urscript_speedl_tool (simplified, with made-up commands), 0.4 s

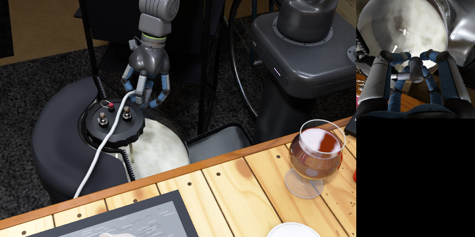R -85 762 767, -18 93 -33, 96 9 -27, 34, tips 0 -25 146, 24 0 146, 0 25 146, -25 0 146. Camera 1517, 0 74 68, 100 -1 0

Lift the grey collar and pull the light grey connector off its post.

speedl(in_tool([0.000, 0.000, -0.020, 0.00, 0.00, 0.00]), a=5)
rq_move(165)
set_thumb([0.000, -0.015, 0.002])
set_index([0.017, 0.000, 0.002])
set_middle([0.000, 0.014, 0.002])
set_ring([-0.015, 0.000, 0.002])
